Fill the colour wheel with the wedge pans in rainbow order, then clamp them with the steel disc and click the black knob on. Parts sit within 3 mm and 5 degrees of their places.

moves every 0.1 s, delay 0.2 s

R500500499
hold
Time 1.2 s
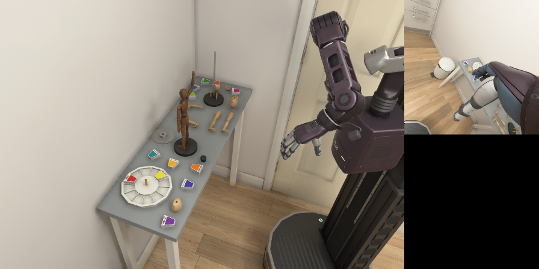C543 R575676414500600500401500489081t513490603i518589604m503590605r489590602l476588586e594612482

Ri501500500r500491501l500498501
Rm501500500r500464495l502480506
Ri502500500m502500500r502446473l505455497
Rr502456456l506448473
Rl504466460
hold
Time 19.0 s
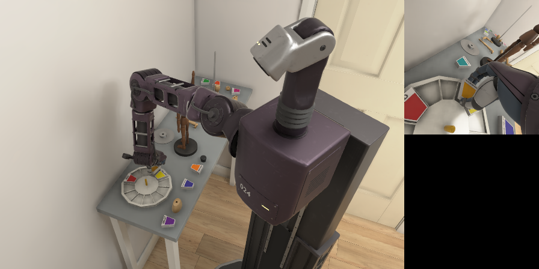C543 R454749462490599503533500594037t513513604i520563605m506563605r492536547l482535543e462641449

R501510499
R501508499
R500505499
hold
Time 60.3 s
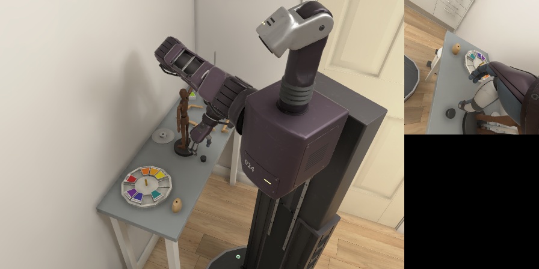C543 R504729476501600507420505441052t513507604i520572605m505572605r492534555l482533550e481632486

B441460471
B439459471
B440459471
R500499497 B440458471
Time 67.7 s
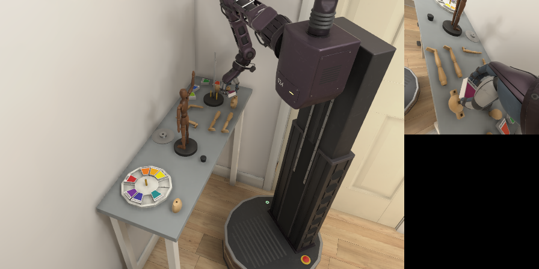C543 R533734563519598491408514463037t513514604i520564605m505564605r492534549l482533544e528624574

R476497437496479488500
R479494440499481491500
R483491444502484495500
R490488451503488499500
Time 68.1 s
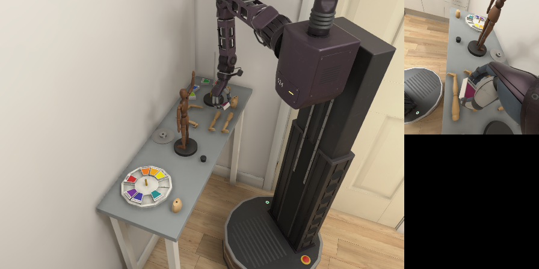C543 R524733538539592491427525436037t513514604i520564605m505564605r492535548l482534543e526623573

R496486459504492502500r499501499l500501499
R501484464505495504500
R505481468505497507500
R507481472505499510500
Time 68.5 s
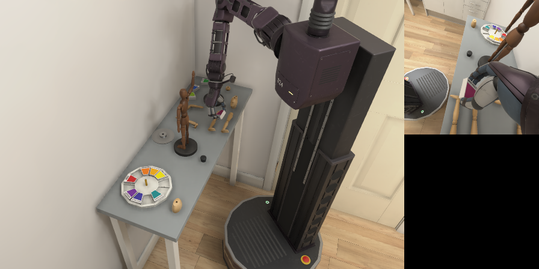C543 R521728521540591502438529427037t513514604i520564605m505564605r492535547l482534543e529628574

R507482478504501511500
R506487485502502509500
R504493493
hold
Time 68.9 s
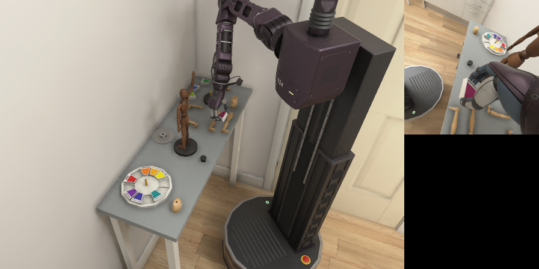C543 R523722512529595508435526429037t513514604i520564605m505564605r491536547l482535542e529629575

hold
R499500499
hold
B501500502
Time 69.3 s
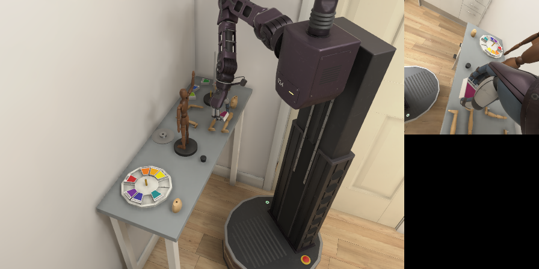C543 R523721511527596507434524429037t513514604i520564605m505564605r491536547l482535542e529629575

B502501509
B504503521
B507505534
B509507545
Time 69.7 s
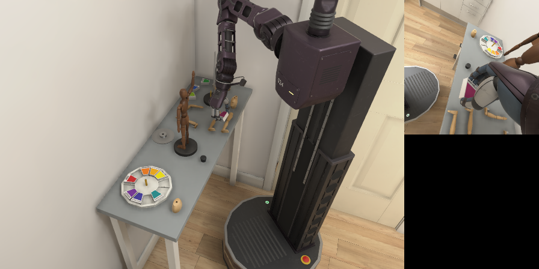C543 R522721510526596508435524428037t513514604i520564605m505564605r491536547l482535542e526629572

B511509555
B513510563
B514511571
B515511577
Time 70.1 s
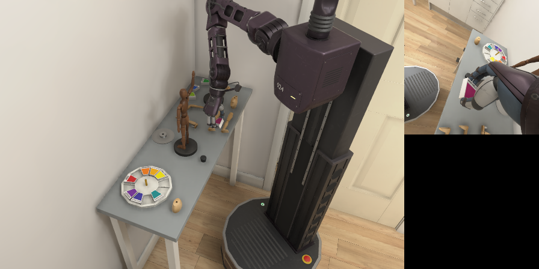C543 R516721495525596511445524420037t513514604i520564605m505564605r491536547l482535542e510629556

B516512581
B516513584
B516514584
B516513581
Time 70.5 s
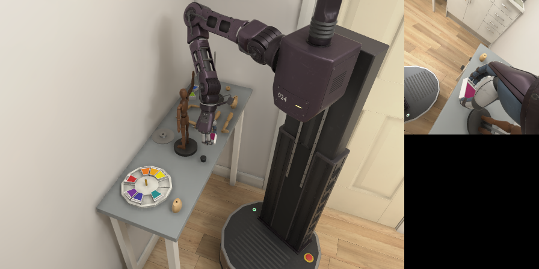C543 R510721470522596517464524410037t513514604i520564605m505564605r491536547l482535542e490629527

R502499499500500501500 B516512578
B514511573
B512510565
B511508556
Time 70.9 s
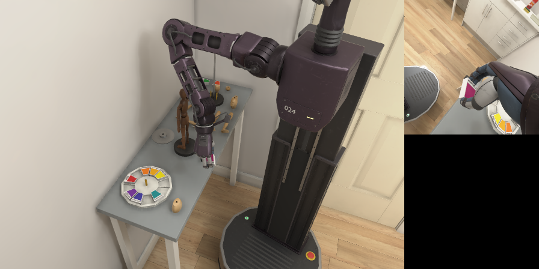C543 R510721442517596521486524404037t513514604i520564605m505564605r491536547l482535542e478629495

B510507547
B507505536
B505504525
B502502513
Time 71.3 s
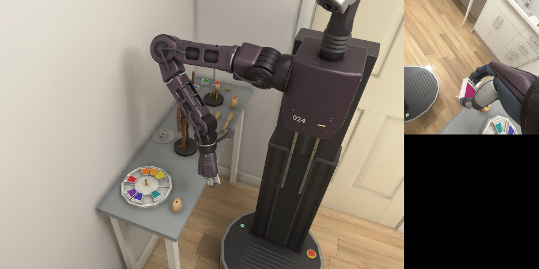C543 R513721425514596524501524403037t513514604i520564605m505564605r491536547l482535542e474629474

hold
hold
hold
Rt500518497i500491499r500501500
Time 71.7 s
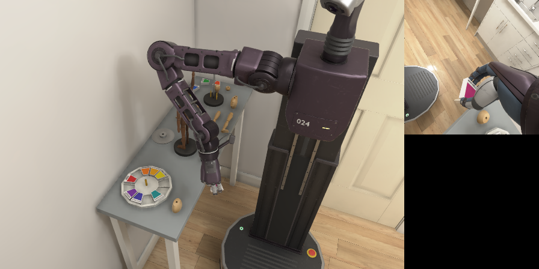C543 R515721421513596524504524403037t513514604i520564605m505564605r491536547l482535542e474629471

hold
hold
hold
R494502500499503501500
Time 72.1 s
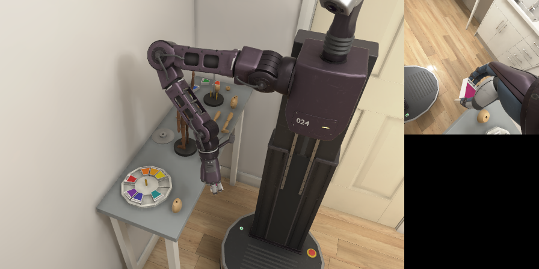C543 R515721421513596524504524403037t512514604i520564605m505564605r491536547l482535542e474629471

R486504500498507502500t502519496
R475507501496511504500
R468510502496515505500
R460512503496519506500
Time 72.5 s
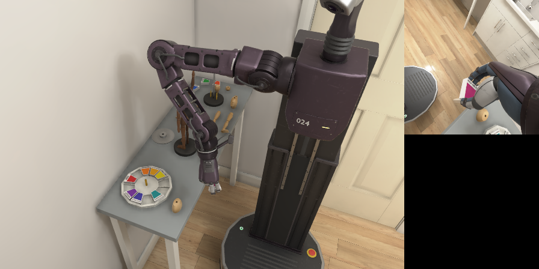C543 R511722421513597521498522402037t512514604i520564605m505564605r491536547l482535542e474627471

R453514504496522507500
R448515506497525508500
R444516508498527508500
R443516509498528507500
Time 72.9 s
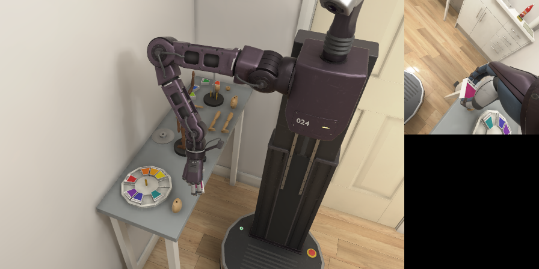C543 R495727422509599513472515405037t512514604i520564605m505564605r491536547l482535542e474626471

R441516511499529507500t503519496
R440517513500529507500
R440517514501529508500
R443518515501529507500
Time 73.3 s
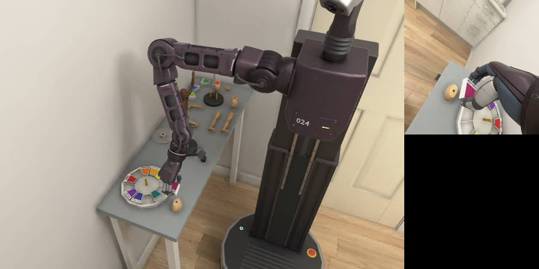C543 R472733426504600509438509422037t512514604i520564605m505564605r491536547l482535542e474629472

R445518516502528507500
R450517518503526506500
R455517518503524505500
R462516517504521504500
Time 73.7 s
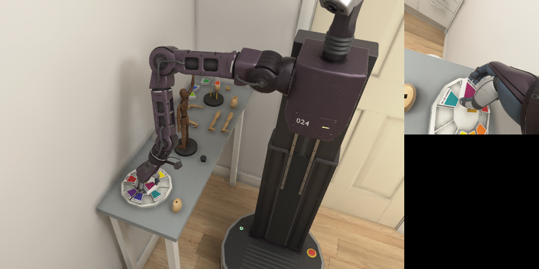C543 R449740432499600510413504450037t513514604i520564605m505564605r491536547l482535542e475638472

R469515515504518504500
R477512513504513503500
R485510510503509502500
R493505505502505501500
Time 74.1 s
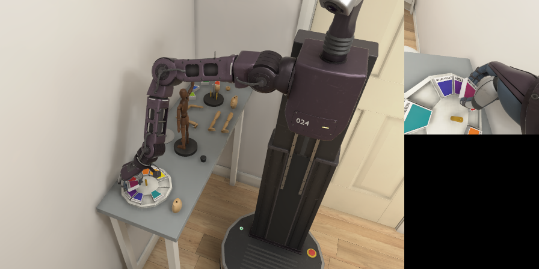C543 R435746439497599515403501475037t513514604i520564605m505564605r491536547l482535542e476647471

R498502501
hold
hold
hold
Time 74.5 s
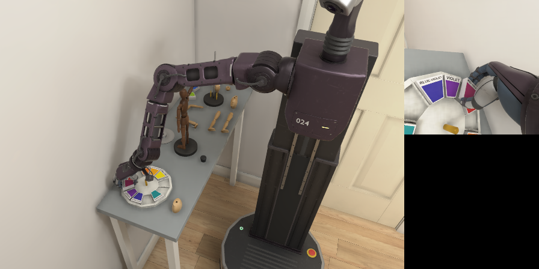C543 R431748441497598517402500481037t513514604i520564605m505564605r491536547l482535542e477649470

hold
hold
R501499501
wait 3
R501500499500501500500
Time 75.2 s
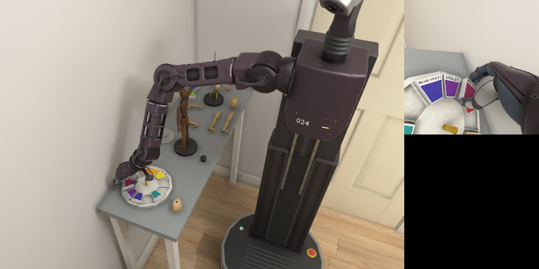C543 R431748441497598517402500481037t513514604i520564605m505564605r491536547l482535542e477649470

R501502499
R501505499500502500500
R501508500
R501509500
R501509499
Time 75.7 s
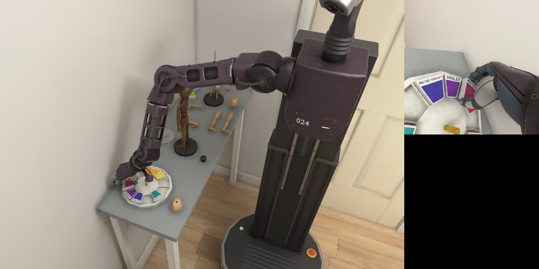C543 R431750441497598517401500483037t513514604i520564605m505564605r491536547l482535542e477651470

R501506499
R501504499
hold
hold
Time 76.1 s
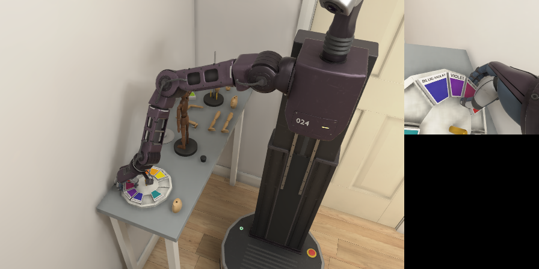C543 R431753441497598517401500483037t513514604i520564605m505564605r491536547l482535542e478654469

R501500500t502516497i499493499m500492498
R501499500t501507499i499497499m500497499
Rt500499500i500501500m500501500
R501498499t500497500i500503500m500503500
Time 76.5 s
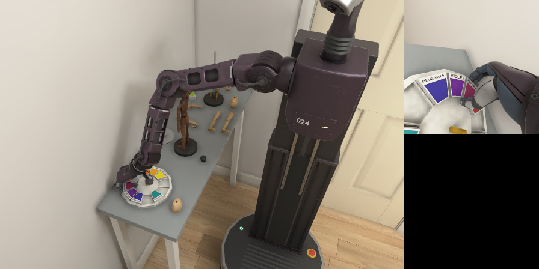C543 R431753441497599517401500483037t513514605i520564605m505564605r491536547l482535542e478654469

R503492499499499501500t500495500i500504500m500505500
R504484500498497501500t500495500i500506500m500506500r500498502l500499502
R511476502496493502500i500504500m500503500r500499502l500499504
R519471503495490502500t499500500i500501500m500499500r500498505l500499503
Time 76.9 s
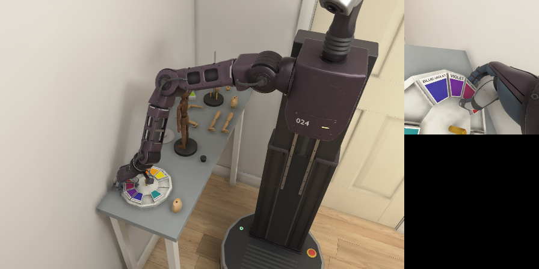C543 R432750441496599516402499482047t513509605i520568605m505569605r491536547l482535543e477651470

R532471505494487502500i500499500m500498500r500499503l501499505
R541473506495485501500t500502500i500498500r500498504
R551475508495483499500
R557477509496482499500r500499502
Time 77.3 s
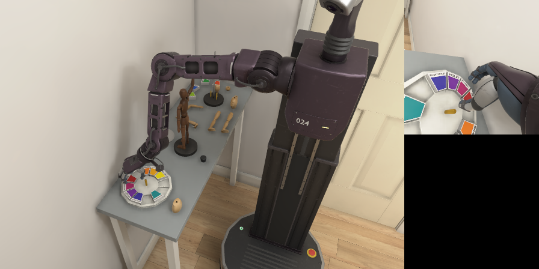C543 R442740443492599508406495466047t512509605i520569605m505569605r491534552l482533548e475636473

R561479511497481498500r500500502l500500501
R564480512498480497500
R563480513499479496500
R563479513499479496500r500501501
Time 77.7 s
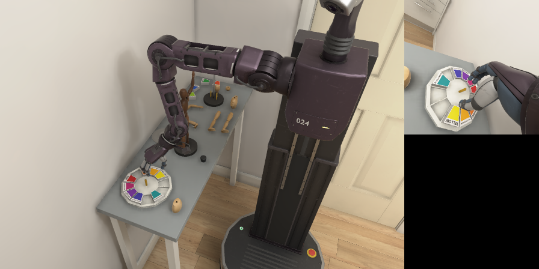C543 R464731447493600502417495445046t513510605i520568605m505569605r491533554l482533550e474625471

R560480513500480495500
R558481513500481495500
R552483512501483495500
R545484510501485495500
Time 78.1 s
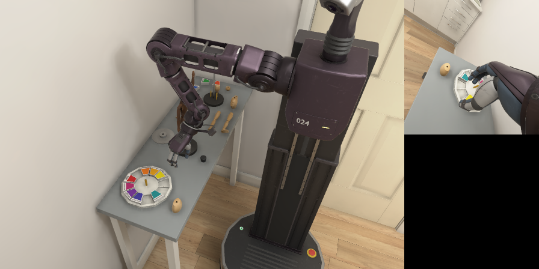C543 R488723452498600500434499425046t513510605i520568605m505569605r492534555l482533550e474620470

R534487507502488496500
R526490506501491497500
R515495503501495498500
hold
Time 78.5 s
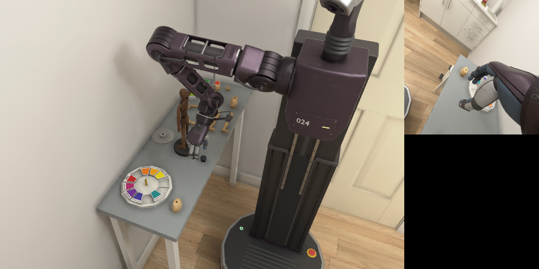C543 R502718456503600502448503415046t513510605i520568605m505569605r492534555l482533550e474620470

R501500499
hold
hold
hold
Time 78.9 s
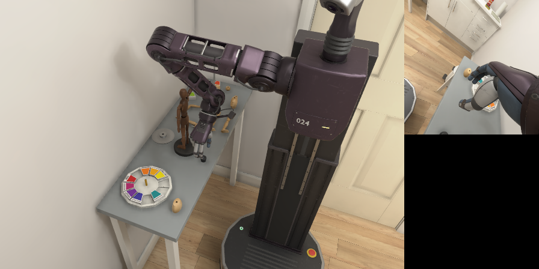C543 R503718456504600502449504414046t513510605i520568605m505569605r492534555l482533550e474620470

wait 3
B500500498
B499499491
R501500499 B497498482
B495497471
B493496462
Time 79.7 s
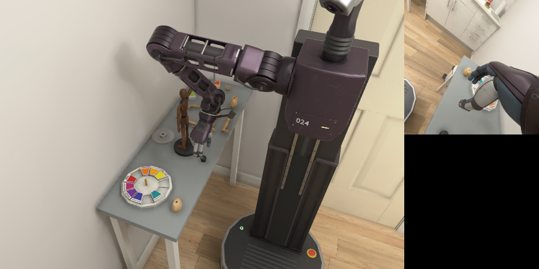C543 R503718458504600502447504415046t513510605i520568605m505569605r492534555l482533550e474620473

B492495452
B491494445
B489494436
B488493431
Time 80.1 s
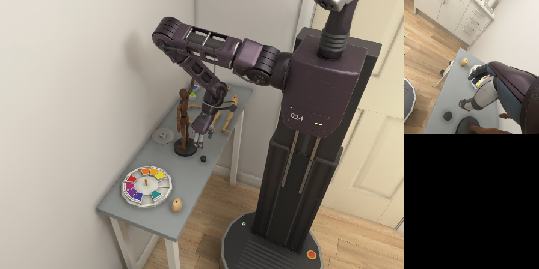C543 R505718473505600502437504423046t513510605i520568605m505569605r492534555l482533550e478620492

B487493424
B487493421
B486492417
B486492415
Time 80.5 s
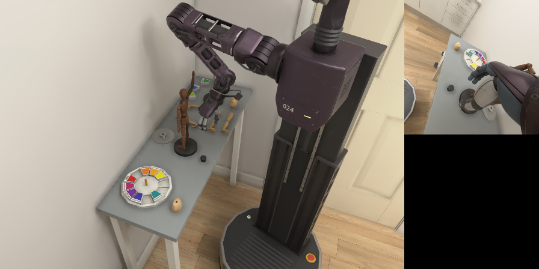C543 R512718497505600500422504438046t513510605i520568605m505569605r492534555l482533550e489620520

B485492414
B485492414
B486492415
B487492419
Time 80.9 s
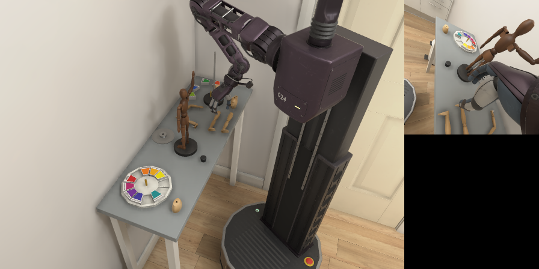C543 R525718522505600499409504459046t513510605i520568605m505569605r492534555l482533550e509620550

B487493422
B487493427
B488494433
B490494441
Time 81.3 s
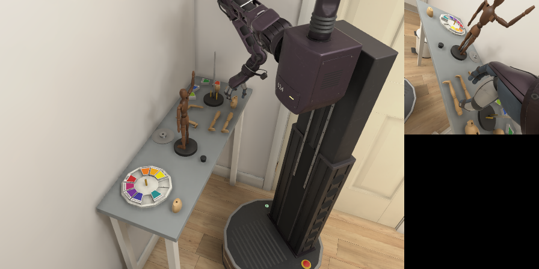C543 R543718541505600498402504480046t513510605i520568605m505569605r492534555l482533550e533620572

B492495448
B493495456
B494496466
B496497476
